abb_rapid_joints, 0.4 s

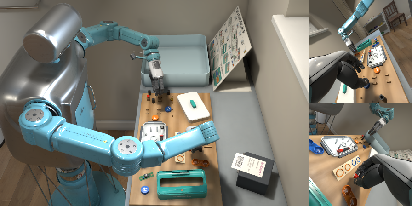R joints 91 21 -91 54 123 -73 -80, 574 -101 90, 1 0 -100, -24 97 0, 9, tips 15 34 124, 23 58 125, 6 57 125. L joints 43 67 -38 120 99 -54 -27, 422 196 131, 0 -25 -97, -42 88 -23, 30, tips 15 -24 124, 23 -69 125, 6 -69 125. Torso joints 267. Base. Camera 513 -891 1067, -7 73 -68, 100 5 -5
T_ROB_R: MoveAbsJ [91.0,21.3,-90.8,53.7,122.5,-72.5,-79.8], vmax, fine, tool0;
T_ROB_R: g_MoveTo 8.7;
T_ROB_R: Set_thumb [15.1,33.7,124.4];
T_ROB_R: Set_index [23.4,57.6,125.3];
T_ROB_R: Set_middle [6.5,57.4,125.3];
T_ROB_L: MoveAbsJ [42.9,66.9,-38.2,120.4,99.0,-54.0,-27.5], vmax, fine, tool0;
T_ROB_L: g_MoveTo 29.5;
T_ROB_L: Set_thumb [14.9,-24.4,124.2];
T_ROB_L: Set_index [23.4,-69.0,125.4];
T_ROB_L: Set_middle [5.9,-68.8,125.3];
Set_torso [267.4];
Set_base [0.0,0.0,0.0];

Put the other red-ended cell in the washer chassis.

T_ROB_R: MoveAbsJ [91.3,5.1,-92.5,48.4,121.7,-93.2,-107.1], vmax, fine, tool0;
T_ROB_R: g_MoveTo 0.0;
T_ROB_R: Set_thumb [16.8,49.9,118.9];
T_ROB_R: Set_index [22.8,50.9,122.7];
T_ROB_R: Set_middle [5.9,49.7,122.0];
T_ROB_L: g_MoveTo 29.7;
T_ROB_L: Set_thumb [14.9,-24.2,124.2];
T_ROB_L: Set_index [23.6,-69.4,124.7];
T_ROB_L: Set_middle [5.9,-69.0,125.3];
Set_base [-0.1,0.2,0.0];
